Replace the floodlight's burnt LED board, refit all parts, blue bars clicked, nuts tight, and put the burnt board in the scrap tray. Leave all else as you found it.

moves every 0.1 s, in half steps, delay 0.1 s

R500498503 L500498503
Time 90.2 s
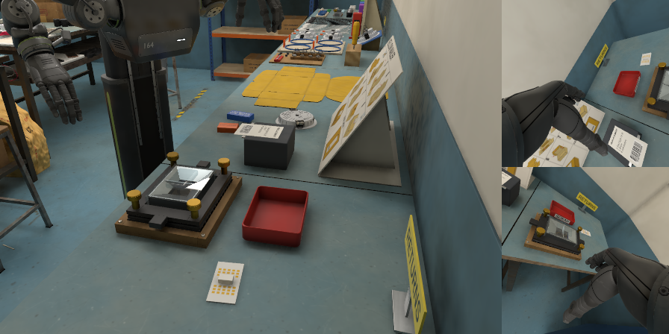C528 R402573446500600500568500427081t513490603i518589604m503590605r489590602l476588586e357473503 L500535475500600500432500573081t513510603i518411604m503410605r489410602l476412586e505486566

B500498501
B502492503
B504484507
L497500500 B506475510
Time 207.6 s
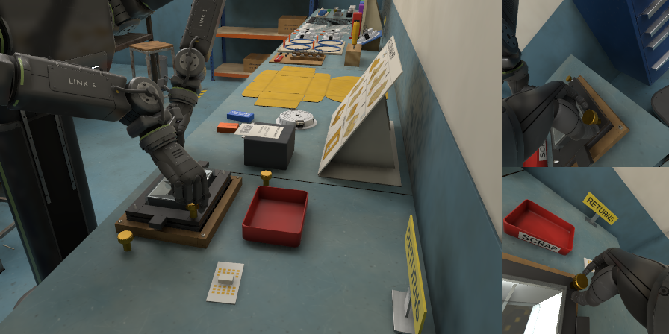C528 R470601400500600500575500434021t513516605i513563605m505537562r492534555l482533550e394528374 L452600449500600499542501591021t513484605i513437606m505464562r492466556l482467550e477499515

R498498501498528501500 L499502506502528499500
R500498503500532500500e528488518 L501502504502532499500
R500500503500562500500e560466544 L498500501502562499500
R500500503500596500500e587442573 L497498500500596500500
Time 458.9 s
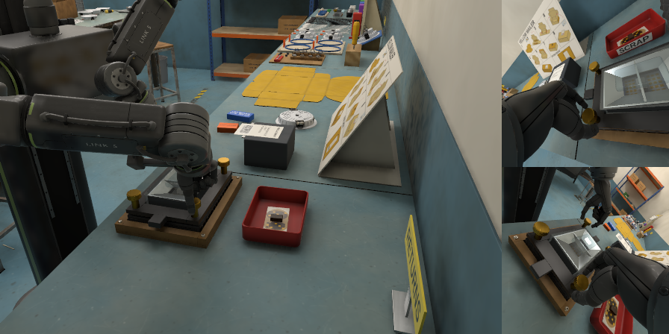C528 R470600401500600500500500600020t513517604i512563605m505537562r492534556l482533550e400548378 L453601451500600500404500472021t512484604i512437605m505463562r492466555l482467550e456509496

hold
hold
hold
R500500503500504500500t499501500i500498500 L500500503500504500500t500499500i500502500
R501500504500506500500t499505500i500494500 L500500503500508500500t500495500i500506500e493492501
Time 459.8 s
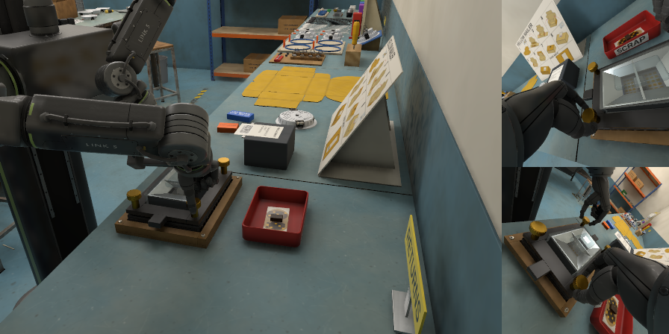C528 R471601401500600500503500600015t512520605i513557606m505537562r492534556l482533550e400548378 L453601451500600500403500475015t512480604i512443606m505463562r492466555l482467550e455508496

R500498503498540501500t500503499i500497499e472488485 L501500502500540500500t500498500i500504499e498486520
R498498501498574501500t501510498i501492497m500500499r500500499l500500499 L500500503500574500500t501491498i502508497m500500499r500500499l500500499
R498498501500608500500t501516496i502487495m500500497r500500497l500500498e423460467 L498498501500606500500t501485496i502513495m500500497r500500497l501500498e540498570
R497498503500628500500t502516496i502485495l501500498 L497498503500628500500t501483495e586532603
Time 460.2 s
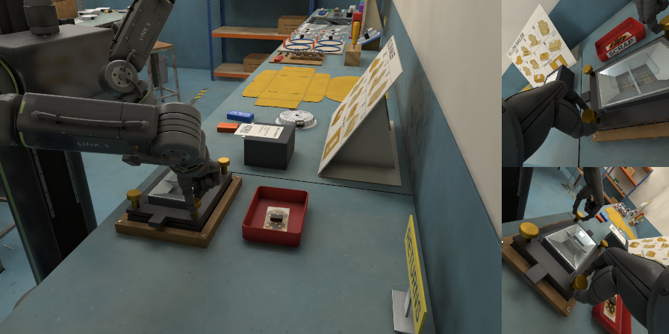C528 R471601401500600499528501596012t511521604i513554605m505537561r492534555l482533549e392544374 L454601451500600500400500501013t513480605i513446605m505463561r492466555l482467550e457506502

R498496504502638499500t503515496m500500497l501500498e427430488 L500498503498636501500i502514496m500500497l501500498
R499498506502636499500m500500497r500500498l501500498 L498498504497636500500m500500497r500500498l500500498
R498496507502620496500t504514496r500500498l500500498 L500496503497620500500t500485496r500500498
R497496505502602496500m500500497r500500498l500500498e516372572 L498498504497602500500t499485496m500500497r500500498l500500498
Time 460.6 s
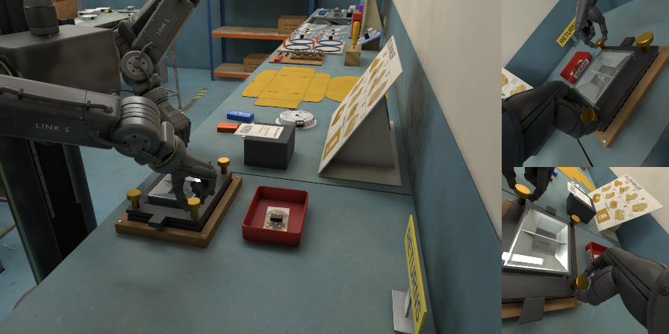C528 R471601401499600499588502548011t510521604i513553605m505537557r492534552l483533547e383530375 L454601451500600501429499571012t514478604i513446605m505463557r492466552l482467547e470512521

R494496505502588499500e524402569 L501498504498588501500e525524573
R495496504500578500500t506516496m500500498r500500498l500500498e523440549 L501498504498580501500m500500498r500500498l501499498e520522559
R497498505500570500500t507515497i502486496m500500498r500500498e516478523 L501498504500570500500i503515495m500500498
R498498504499562498500e514502504 L500498503500562500500
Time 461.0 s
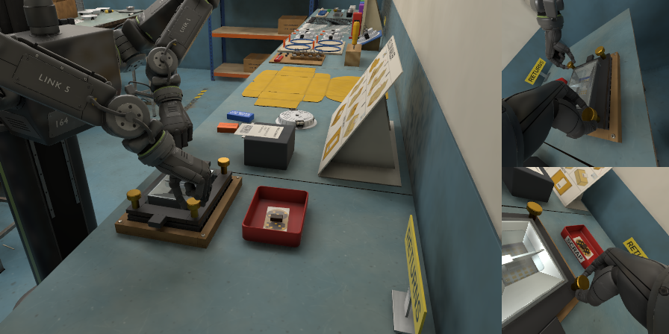C528 R471601401499600500600501499011t509522604i512555605m505537555r492533550l482533545e386517384 L453601451500600501474499597011t514478604i513445606m505463555r492467549l483467545e474515531

R499496506499558498500e513518494 L500498503500556500500t498487496m500499498r500499499l500499499
R499496506499556498500t507513497i503484495m500501499r500501499l500501499e515526490 L500498503498554501500e469462484
R499498506500558500500e521530491 L501498502498554501500e497498500
R499498506498570501500e530538493 L502498499497564500500e560588538
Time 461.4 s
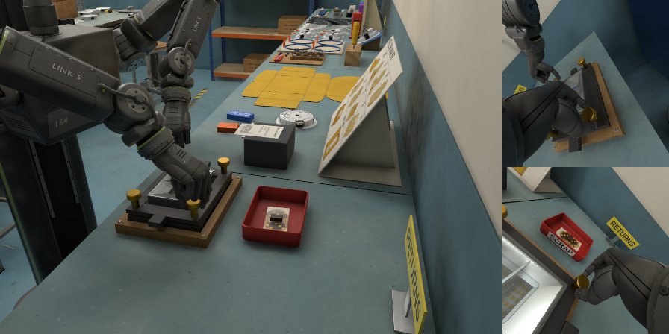C528 R470601401500600501595500470011t510523604i512555606m506537553r492533549l482533544e387519383 L453601451500600501504499600011t513477604i514444606m505462553r492466548l482466544e470511531

R501498507498582501500e546542498 L501498502500580500500t501487496i502517494r499499499l499499499e593660555
R501498507498596501500t506512497i502484495r500501499l500501499 L502498506501596502500i501515495
R501498507498614501500e580504553 L504498507503614503500
R499500506498626501500e593474589 L502498506501626504500
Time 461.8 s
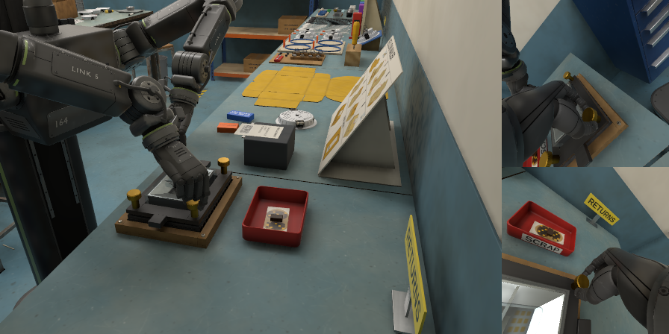C528 R470601401500600501574500432011t511523604i513556606m506538553r492534548l482534543e393525382 L453601451502600501545499589012t514478604i513446605m505462553r491465547l481465543e481529537

R501498507498622501500e590464608 L501496504499622506500
R501498507498604501500r499501499 L501496504499604506500t497488497r500499499
R501498507498568501500 L500496503500568503500
hold
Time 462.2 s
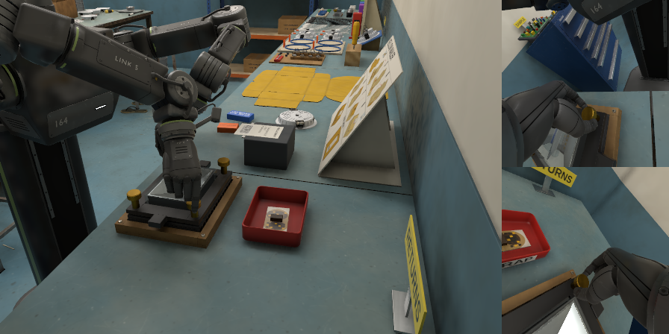C528 R470601401500600501515501401011t513523604i513556606m506538553r492535547l482535542e406520396 L454601451501600500591499541011t514476604i512443606m505462553r491464547l481464543e486545530

L500498503501512502500
hold
hold
R500498503t502511497
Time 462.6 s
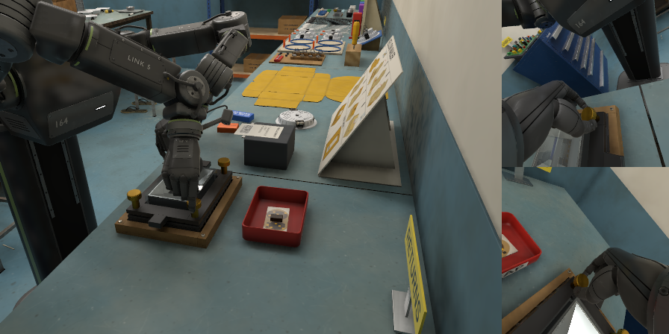C528 R470601401500600500500500400011t514524604i513556606m506538553r491536547l482535542e409521399 L454601451500600500596500527011t513476604i512443606m505462553r491464547l481464543e486547527

hold
hold
hold
hold
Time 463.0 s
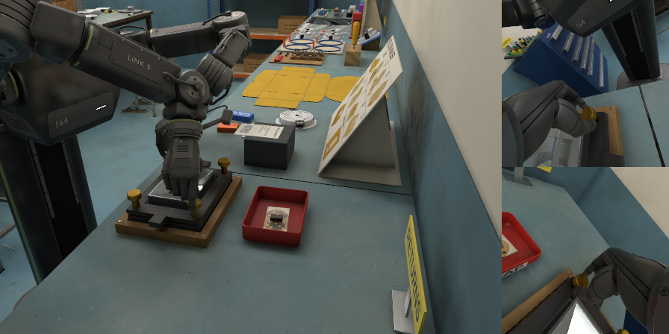C528 R470601401500600500500500400011t514524604i513556606m506538553r491536547l482535542e409521399 L454601451500600500596500527011t512476604i512443606m505462553r491464547l481464543e486547527

R500498503
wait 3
R501498504500494500500t501507498i501489497 L498496501500492500500t500493498i502512497
R502498506500482500500t500502500i500497500 L498496501500480500500t500498500i501503500
R502498506499454498500t500499500i500501500 L500496503500452500500t500501500i500499500
R501498504499422498500t500499500i500501500 L501498502500422500500t500501500i500499500e494468552
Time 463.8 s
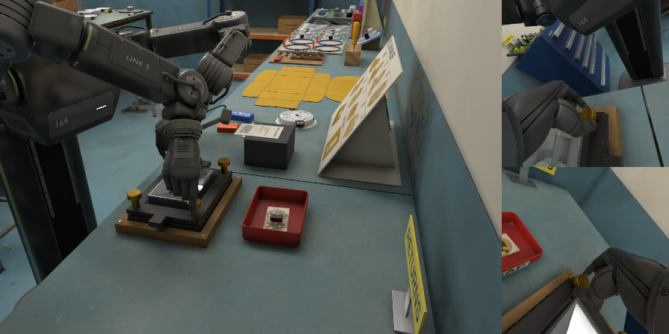C528 R471601401500600500509500400012t513523605i512558606m506538553r491536547l482535542e407520398 L454601451500600500593500536013t512477604i513442606m505462553r491464547l481464543e486546529

R498498504500390500500t501497500i501501500e434502433 L500498500501390502500t500502500i499498500
R497498503500374500500i501501500e414538400 L497498500500374500500t500503500i500499500
R496498501500380500500t500494500i501505499m500499502r500500501l500500501e412568391 L494496499498378501500t500506500i500496499m500501502r500500501l500500501
R496498498500394497500t499495500m500499505r500498505l500499502 L494496499498394501500m500501506r500502505l501502504e449378501
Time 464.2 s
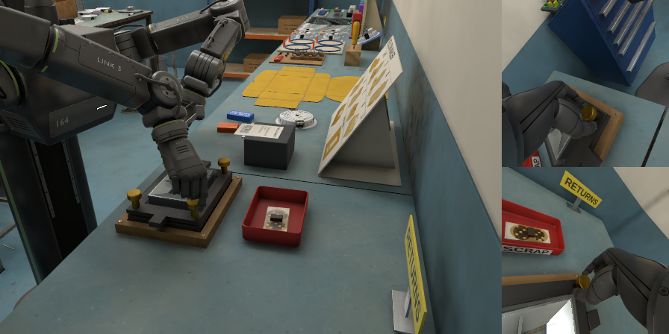C528 R471601402499600500568501427017t514520605i513561606m506538553r491536547l481535542e395524384 L454601451501600501551499586017t512480604i512438606m505462553r491464547l481464543e483533538

R497498497500406497500i500503499r500499504l501498505 L496496501500406503500i500498499m500501507r500501504l501501503e453400484
R497498500500404497500i499500500m500500505r500498504l501499503 L495498504501406502500m500501506r500501506l501502504e480458485
R498500501500396500500m500500505r500500504e447548455 L497498503498398501500i500501500m500500504l500500502
R497500500500388500500i500499500r500500504l500500501 L500498500497388500500r500501504
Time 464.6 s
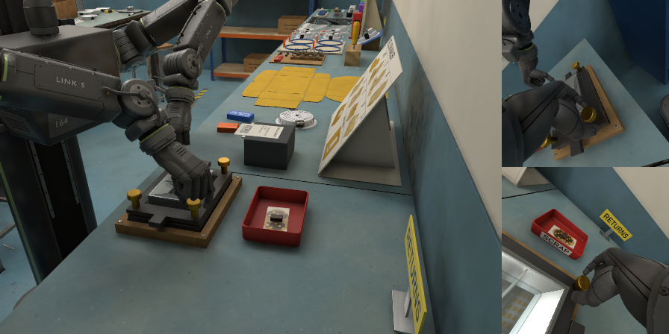C528 R470601402499600500595500467021t513516605i512564605m506537559r491534552l482533546e387529377 L453601452500600502506498600021t512483604i512436605m505464560r491466552l482466547e477522537

R500500497502384499500e466570463 L502496496496380498500r500500502l500500501
R501498494502380499500l500500501e484586469 L502496496496376498500m500500501r500500501l500500501
R502498496503372497500l500500501 L500498497499368498500e465460380
R499498498503364497500l500500501 L499498498499362498500l500500501e429428361
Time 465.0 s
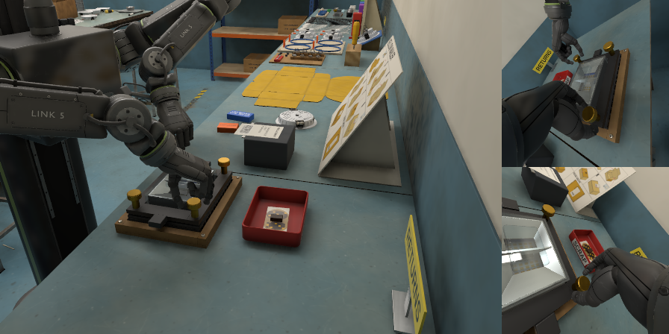C528 R471601401498600499594502533021t513516605i513563605m506537562r491534555l482533547e380539371 L454601451499600501442499581021t512483604i512437605m505464562r491466555l481466548e478523529

R498498501503356497500l500500501 L497498500500358497500e398414353
R498498504503356497500l500500501e588548531 L497498503500358497500e382422364
R499496506503372497500l501500501e593524542 L500498503500372497500e396446391
R499498508502392499500e591488549 L500498503502390499500
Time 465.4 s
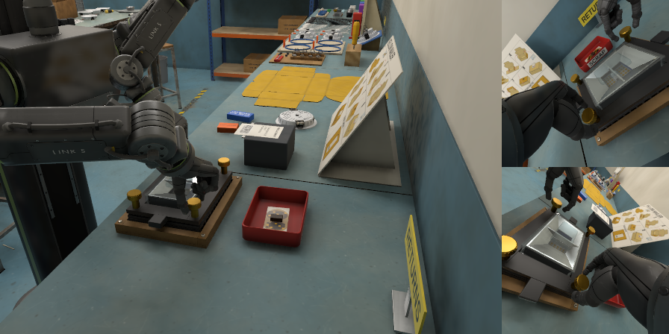C528 R470601401499600500541501591021t513516605i513563605m506537562r491534555l481533549e388552371 L454601451499600500401499515021t512483604i512437605m505464562r491466555l481466549e465511507

R499498506500424500500l501500501e567464546 L500498503500424500500
L497498503500458500500
R500496500499482498500
hold
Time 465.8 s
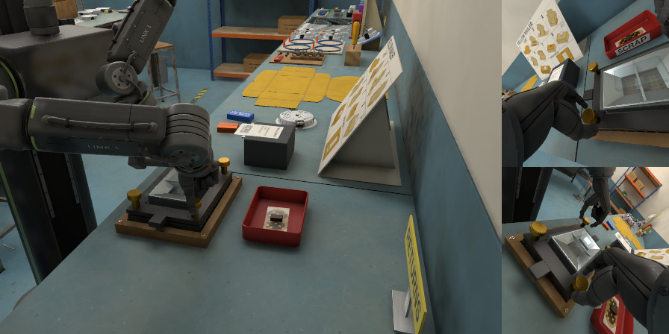C528 R471601402500600501501499600021t513516605i513563605m506537562r491534555l482533549e400549378 L454601451500600500404500473021t512483604i512437605m505464562r491466555l481466549e456508497

hold
hold
R498500501498504501500t500503500i500497500 L500500503500504500500t500498500i500503500l501501501
R498500501498508501500t500505500i500495500 L498500501500506500500t500496500i500505500
L498500501500506500500
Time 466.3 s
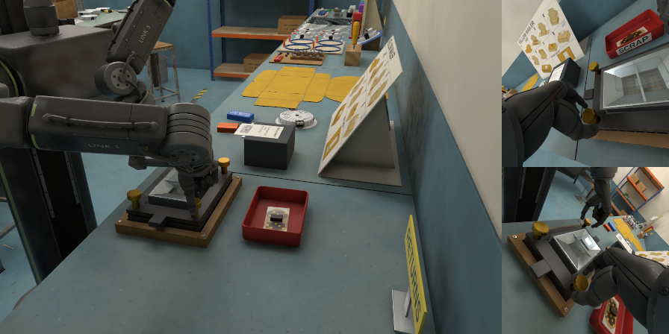C528 R471601401500600500500500600019t513517605i513561605m506537562r491534555l482533550e400548378 L454601451500600500404500473019t512482604i512438605m505464562r491466555l482467550e455508496

R498500501500506500500t500504500i500495500 L498500501500504500500t500496500i500505500
R498498501500506500500t500504500i500495500 L500500503500504500500t500497500i500505500
R500498503500512500500t499500500i500495500 L500500503500512500500t500497500i500505500e495494504
R500498503500540500500t500502499i500498499e472486485 L500498503500540500500t501500500i500502500e493482519
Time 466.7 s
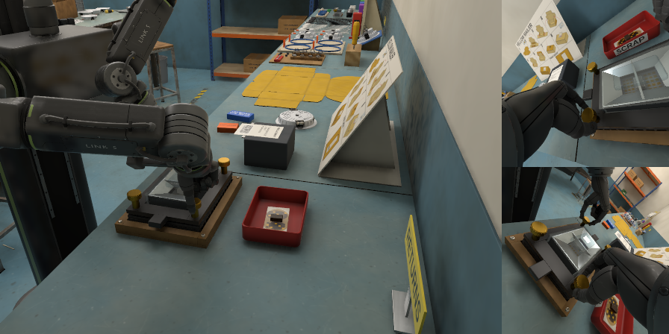C528 R470601401500600500504500600013t513521605i513556606m506537562r491534555l482533550e399548377 L454601451500600500403500476013t512479604i512443606m505464562r491466555l482467550e455508497

R498498501500572500500t500508498i501493498m500500499r500500499l500500499 L500498503500574500500t501494499i501506498m500500499l500500499
R498498501500606500500t501515496i501488496m500500497r500500497l500500498e423460467 L498498504500608500500t501488497i502512496m500500497r500500497l500500498e540496570
R498498501500628500500t502516496i502486496 L498500504500628500500t500485496i503514496l501500498e579524598
R500498503499638498500t503514496m500500497l501500498e426432486 L498498504498636501500t499485496i502513496m500500497l501500498
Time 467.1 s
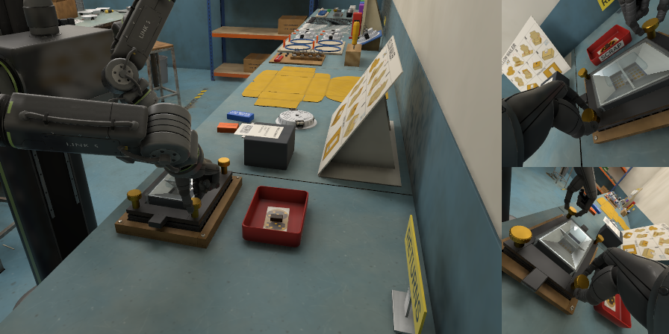C528 R470601401499600500536501593011t512523604i513556605m506537561r491534554l482533549e392545374 L454601451500600500400500510012t514479604i513445605m505464561r491466555l482467549e456506502

R499498506500638497500m500500497r500500498l501500498 L498498504498636501500i502514496m500500497r500500498l501499498
R498498507502620496500i502485495r500500498e487380547 L498498504497622500500r500500498
R498496507503602497500m500500497r500500498l500500498e515370574 L500498503499604498500m500500497r500500498l500500498
R495498504502588499500e525398570 L501498504497590500500e525522570
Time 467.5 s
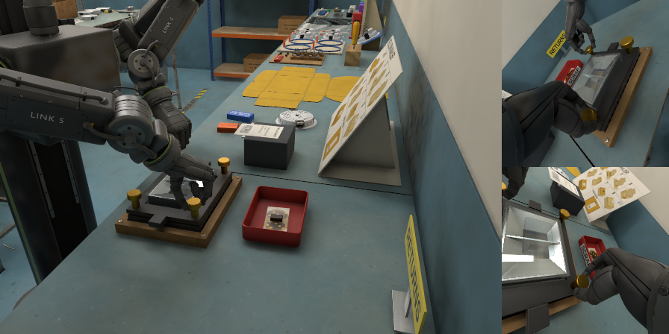C528 R471601401500600499594501534011t512522604i513555605m506537557r492534551l483533546e384524378 L453601451500600501441499581011t514478604i513445605m506464557r492466551l483466546e470512524

R495498504501580502500i502487496m500500498r500500498l500500498e524440550 L501498504498582501500m500500497r500500498l500500498e524526560
R498498504500574500500m500500498r500501498e518480522 L501498504498576501500e523526549
R500498503500570500500e515508503 L500500503500570500500
R500496503499570498500e516524492 L500500503500568500500t498487496m500499499r500499498l500499499e488486505
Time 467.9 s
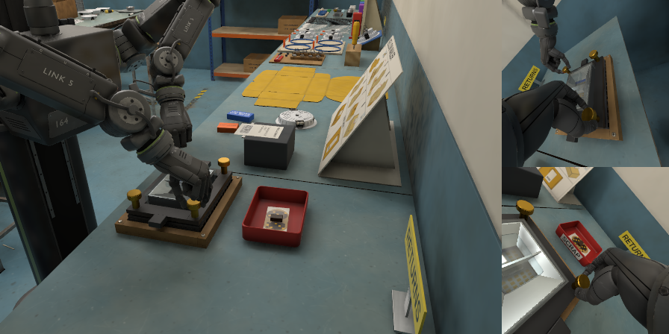C528 R470601401499600501599501489010t511524604i513556605m506537554r492534549l482533544e386517384 L453601451500600501484499599011t514477604i513444605m506464554r492466549l482467544e473515532

R500496503499570498500t505512497i502485496m500501499r500501498l500501499e522532489 L501498502499568498500e501504507
R500496503497576500500e531540490 L503498500497574500500e548574533
R500498503497582500500e542544494 L503498500497580500500e578638547
R501498504498590501500 L503500503500588503500
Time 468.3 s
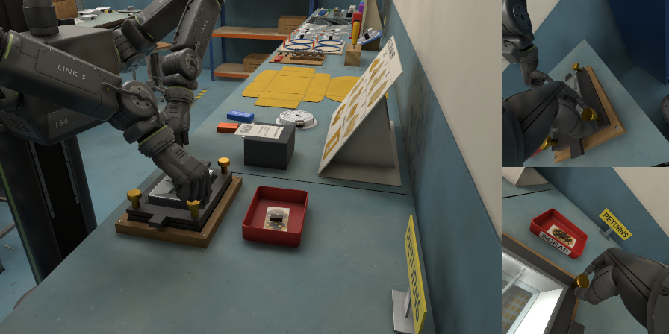C528 R470601401500600500587500450011t513524604i512557605m506538553r492535547l482534543e390523382 L453601451501600501525499597012t514478604i513445605m506463553r492465548l482466544e478522536

R501498504500606500500e571508542 L503500503500604503500
R500498503501622502500e587482579 L501498504500622503500
R498498504500622503500e589466603 L501498504500624503500
R499498506498612501500e578474597 L500498503498612504500
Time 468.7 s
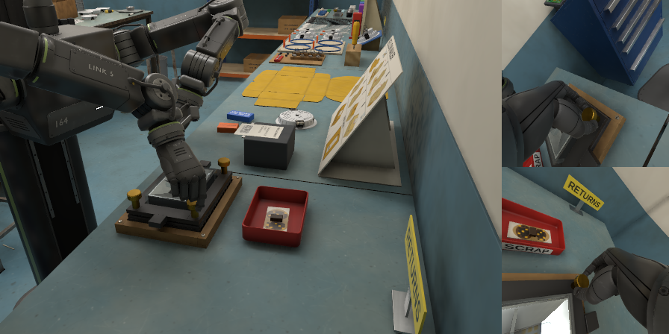C528 R470601401501600501550501414011t513523604i512556605m506538553r492535547l482534543e399524387 L453601451502600501569498573012t514477604i513444605m506463553r492465548l482466544e485539536

R499498506497578503500 L501498502500578503500t497488497i502516495r500499499l500499499
R499498506498544501500 L500498500500544503500
R498498504
hold
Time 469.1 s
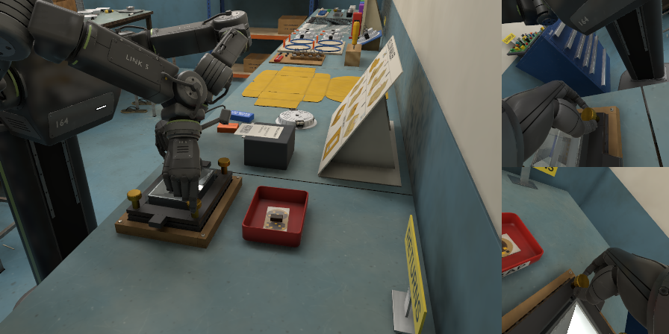C528 R471601401501600500502500400011t513524604i512556605m506538553r492535547l482534543e408520399 L453601451500600500596500529011t513477604i512444605m506463553r492465547l482465543e486547528

Rt501512496r500501500l500501500
hold
R498498504501498502500t501507498i502491497 L500498500500496500500t499492498i502510497
R498498504501492502500t500501500i500498500r500499500l500499500 L500498500500490500500t500499500i500502500
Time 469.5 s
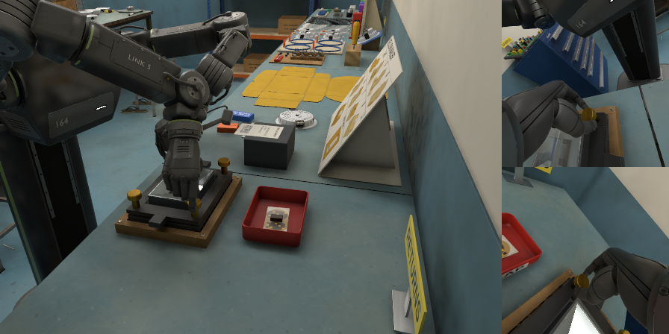C528 R470601401501600500500500400011t513524604i512556605m506538553r492536547l482535543e409520399 L453601451500600500596500527011t513477604i512444605m506463553r492464547l482465543e486547527

R500498503500474500500t500499500i500501500 L500498500500474500500t500501500i500499500
R500498503500444500500t500498500i500501500 L498498501500444500500t500502500i500499500e497478537
R498498501500412500500t500498500i500501500 L498500501502412499500t500502500i500499500
R497498503500384500500t500497500i500502500e429512424 L498500501500384500500t500503500i500498500
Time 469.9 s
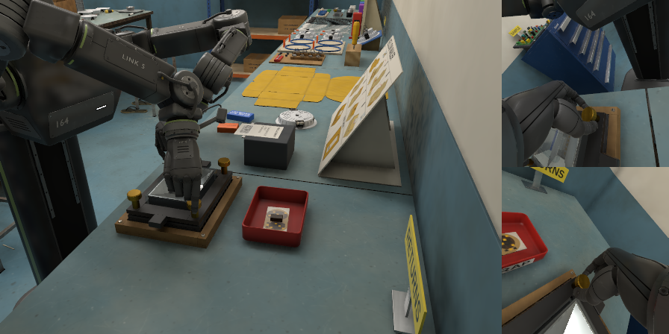C528 R471601401500600500526500403014t513522604i512559606m506538553r492535547l481534543e405519396 L454601451501600501586499552015t513479604i512441606m506463553r492464547l482465543e486544532

R495498504500374500500t500495500i500504499m500499503r500500501l500500501e413548396 L498498501500374500500t500505500i500495500m500501503r500500501l500501502
R496498501499384498500m500499506r500499503l501499504e414568394 L497496500498384501500i500496499m500500505r500501503l500501503
R497498497500398497500i500502500m500498506 L496496498498398501500t499503500m500500505r500502506l501502505
R499498496500408497500t499498500m500499506r500499505e434564433 L494498502498408501500i500500499m500500505l500501503e457410483
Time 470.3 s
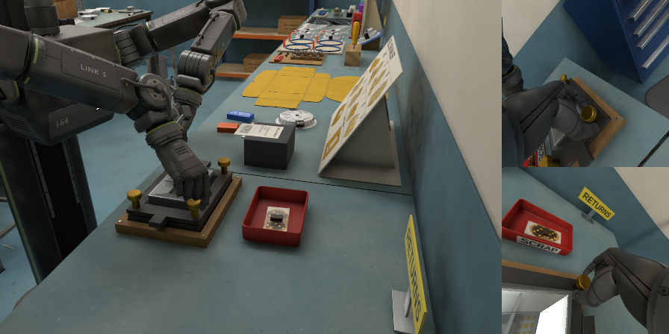C528 R471601402500600500581500441020t513517604i512563605m506537558r492534550l482533546e391527380 L454601451501600501534499594021t513483604i512437605m506463557r492466550l482466546e480527537

R499498498502402499500l501499502 L495498504498404501500i500501500m500500504r500500503l500500502e485472489
R497500500500396500500r500500503l500499502 L497498503498394501500m500500503r500500503l500500501
R500500500500388500500m499501501r500500502 L500496497497384500500r500500502l500500501
R502498499502382499500r500500502l500500501e474564469 L502494496496378498500m500500501l500500501
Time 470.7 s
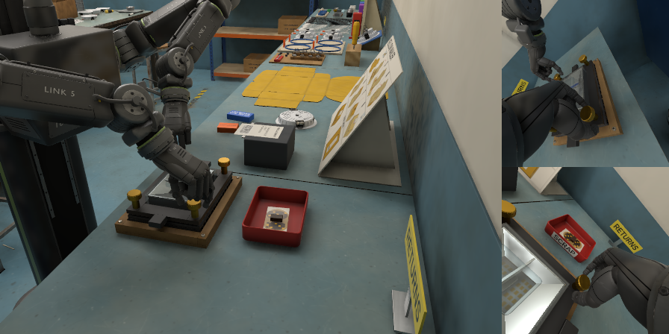C528 R470601402499600499600501496021t512516604i512563605m505536562r492534554l482532548e382534373 L453601452499600502477498597021t512484604i513438605m506463561r492466554l482467548e479524534

R502498496502376499500l500500501 L502496496496374498500r500500501l501501502e486482402
R500498497503368497500m500500501 L499498498497368500500i500499500e450446375
R499498498503362497500l500500501 L499498498499362498500e416420356
R498498501503356497500 L498498501500356497500e390414355
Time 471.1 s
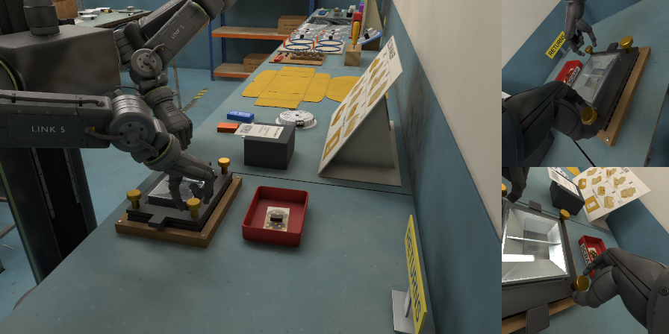C528 R471601401498600499583502556021t512516604i512563605m505537562r492534555l482532549e381544370 L454601451499600500423499564021t512484604i513438605m506463562r492466555l482467550e476521522

R498496504503360497500l500501501 L498498501502360499500e373420369
R499498506503376497500e594520544 L498498501502376499500
R499498508503398500500e589476554 L498498501502398499500
R499498506500434500500 L497498503500434500500
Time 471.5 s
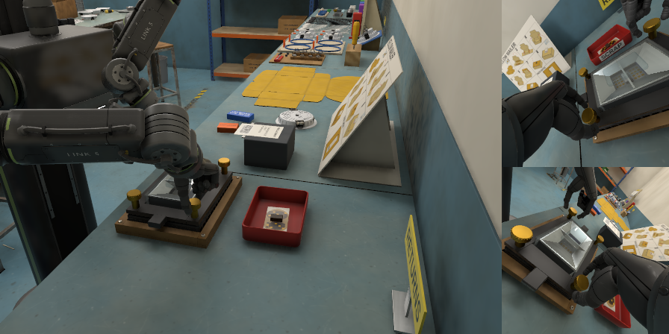C528 R470601401500600500521500598021t512516604i512563605m505536562r492534555l482533550e393553373 L454601451500600500400500493021t512484604i513438605m506463562r492466555l482467550e458508501

Re535472526
hold
hold
hold
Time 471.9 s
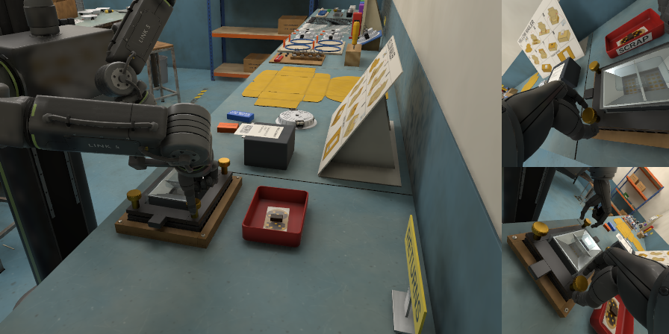C528 R470601401500600500499500600021t512516604i512563605m505536562r492534555l482533550e400548378 L453601451500600500404500472021t512484604i513438605m506463562r492466555l482467550e455508496

L500500503
R498500501500502500500t500504501i500494500 L500500503500502500500t500495500i500504500
R498500501500506500500 L500500503500506500500
R497500500500508500500t500504500i500494500 L501500502500508500500t500495500i500504500
Rt500505500i500494500 Lt500496500i500504500
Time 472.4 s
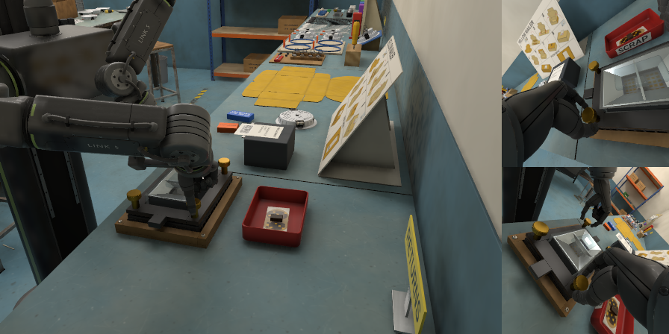C528 R470601401500600500500500600017t512519605i512559606m505536562r492534555l482533550e400548378 L453601451500600500404500473017t513481604i513440605m506463562r492466555l482467550e455508496

Rt500505500i500494500 L500500503500504500500t500496500i500504500
R500498503500504500500t500501500i500498500 L500498503500504500500t500501500i500504500
R500498503500524500500t501505498i501493498m500500499l501500499 L500498503500524500500t500498500i500502500e495490509
R500498503500556500500t501511497i502487496m500500497r500500498l501500498e459480479 L498500501500556500500t501491498i501507498m500500499r500500499l500500499
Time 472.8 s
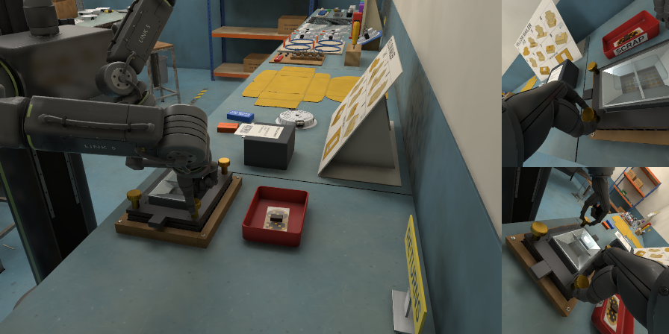C528 R470601401500600500503500600013t512521605i512556606m505536562r492534555l482533550e399548378 L454601451500600500403500476013t513479605i513443605m506463562r492466555l482467550e455508497

R498498501499592498500t502516496i503485495 L498500501500592500500t501485496i502512496m500500497r500500497l500500498
R497498503499620498500m500500497r500500497l500500498 L497498503500618500500t501484495i502513496e566514586
R497498503500634500500t502515496i502484495m500500497l500500498e417446475 L500498503500634500500i502513496m500500497l501500498
R498498504502640499500r500500498 L500498503497638500500m500500497r500500498l501500498
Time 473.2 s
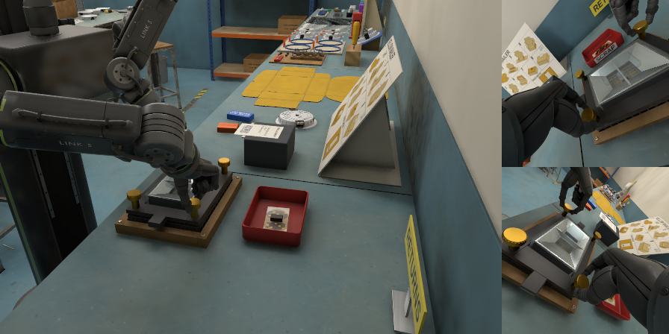C528 R470601401500600499554501584011t512523604i514555606m505537559r492534553l482533548e387541372 L454601451499600501404499528011t513477604i513444605m506463559r492466553l482467548e462508508

R499498506502630499500m500500497r500500498l500500498 L500498503497630500500t500485496r500500498
R498498504503612497500 L500498503497612500500m500500497r500500498l500500498
R495498504502594499500m500500498r500500498l500501498e522384573 L500498503497594500500
R494498502502584499500t504516496m500500498r500500498e523418562 L500498503497584500500m500500498r500500498l500500498e524524566
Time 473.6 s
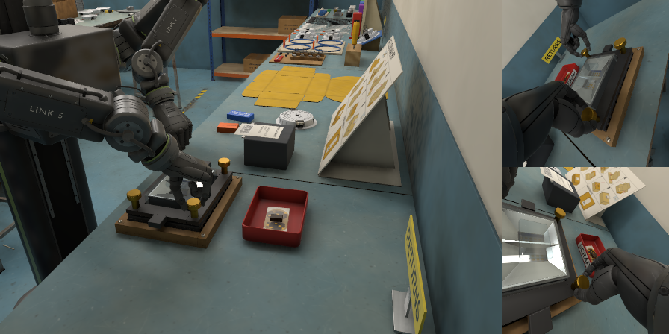C528 R471601401499600499594501534011t511522604i513554605m505537556r492534551l482533546e383527376 L453601451500600501442499581011t513477604i513445605m506463556r492466551l483467546e470511522

R495498504500578500500e518460537 L500498503500576500500m500500498r500500498l500499498e522528555
R497498503500572500500m500501498r500501498l500501498e515494511 L500498503500572500500e515520540
R498498501499570498500e515516496 L500498503501568502500
R498496501499568498500e518528490 L501498502500566500500t499486496i502515496m500499499r499499499l500499499e490486501
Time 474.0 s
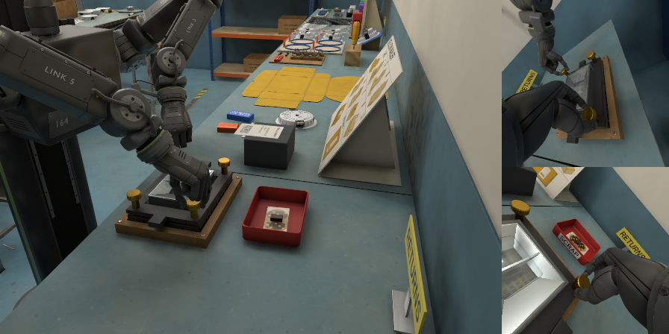C528 R470601401499600501599501484011t511523604i512556606m505537553r492534548l482535544e386518383 L453601451500600501490499599011t514476604i513444605m506463554r492467549l482467544e473515532

R498498504499572498500e525536489 L502498499499568498500e523534518
R498498504499580498500t504513496r499501500e535544492 L500498497497576500500e566612541
R500498503498586501500e548542502 L500498500498584501500
R500498503498596501500e563520526 L501498504501596504500i502513496r500499499l500499500
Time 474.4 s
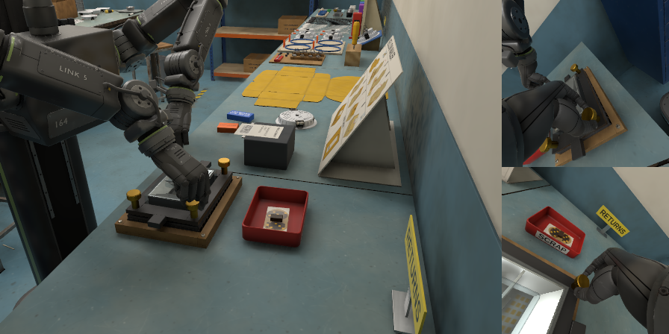C528 R470601401500600501587500450011t512524604i512556606m505538553r492535547l482535543e389523382 L454601451502600501524499597012t514477605i513445605m506462553r491466548l482466543e476519535

R498498504500612503500e580494558 L501498504503614503500
R498498504498624501500e591468593 L500498503501624504500
R499498506498620501500e586466603 L498498501498620504500
R499496506497598500500 L498498501498598504500
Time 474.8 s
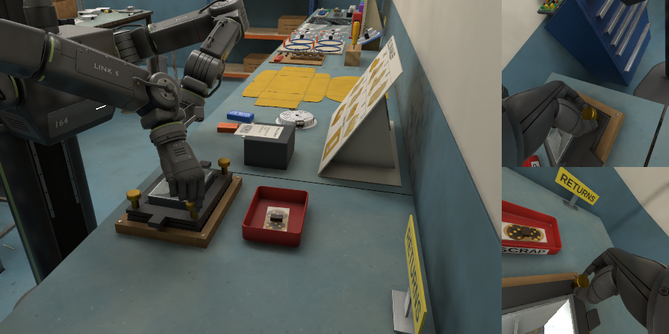C528 R470601401500600501542501409011t513523604i512556606m505538553r491535548l482535543e400523389 L454601451502600501575498566011t514476604i513443605m506462553r492465547l482465543e485540535

R499498506497560500500 L497498503500560503500t498488496r500499500
R498498504
hold
Lt498488496i502516495
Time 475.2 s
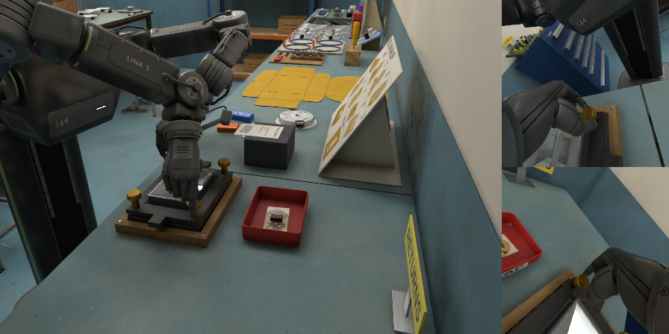C528 R470601401500600500501500400011t513523604i512556606m505538553r491535548l482535543e408521399 L454601451500600499596500528011t513476604i513443605m506462553r492464547l482465543e486547527

Rt501513496r500501499
Rt500511497i502485495 Lt499489497i502514496
R498498504501496502500t500505499i501494499 L498498501500496500500t500495499i501506499
R498498504501486502500t500499500i500501500r500499501 L498498501500486500500t501500500i500499500
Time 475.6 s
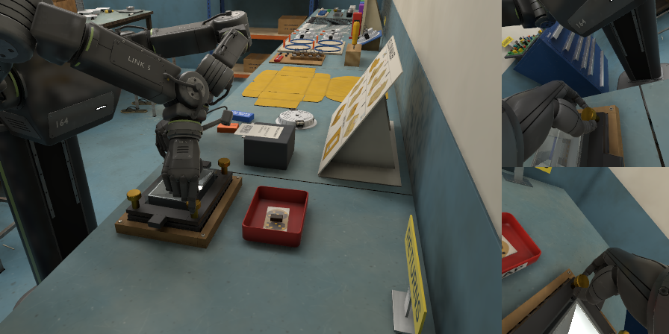C528 R470601401500600499500499400011t513523604i512556606m505538553r491536547l482535543e409521399 L454601451500600500596500528011t512476604i513444605m506462553r492464547l482465543e486547527

R498498504500460500500i500501500e480490485 L498498501500460500500t500501500i500499500
R498498504500428500500t500498500i500501500 L498498501500428500500t500502500i500498500
R498498501502398499500t500497500i500501500 L498498501502398499500t500502500i500498500
R497498503502376499500t500495500i500503499e418532404 L498498501500376500500t500505500i500496500e476420556
